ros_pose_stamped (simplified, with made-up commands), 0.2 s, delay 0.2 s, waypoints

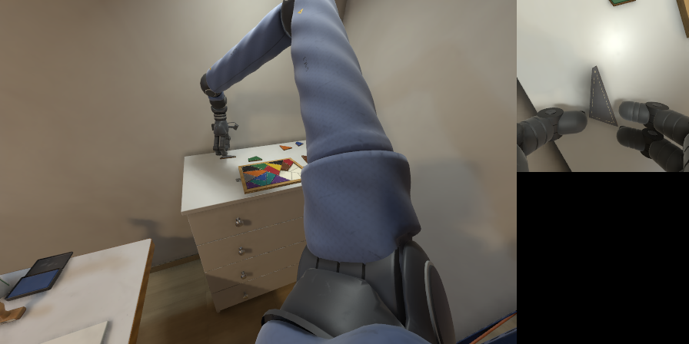R 785 -620 32, -1 -1 -100, -51 86 0, 32, tips 0 -28 158, 15 26 160, -15 26 160. Base. Head -51 32. Camera 112 -77 434, 53 -66 -53, -78 -63 0
pose: {position: {x: 0.7853, y: -0.6202, z: 0.0324}, orientation: {x: 0.262, y: -0.965, z: 0.002, w: 0.004}}
gripper: {position: 0.0320}
thumb: {thumb_x: 0.0000, thumb_y: -0.0283, thumb_z: 0.1583}
index: {index_x: 0.0152, index_y: 0.0261, index_z: 0.1599}
middle: {middle_x: -0.0152, middle_y: 0.0264, middle_z: 0.1600}
base: {forward: 0.0000, left: 0.0000, turn_left: 0.000}
head: {pan: -0.891, tilt: 0.550}

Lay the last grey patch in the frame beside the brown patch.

pose: {position: {x: 0.7914, y: -0.6210, z: 0.0164}, orientation: {x: 0.436, y: -0.900, z: -0.008, w: 0.005}}
gripper: {position: 0.0314}
thumb: {thumb_x: 0.0000, thumb_y: -0.0283, thumb_z: 0.1582}
index: {index_x: 0.0152, index_y: 0.0265, index_z: 0.1595}
middle: {middle_x: -0.0152, middle_y: 0.0263, middle_z: 0.1595}
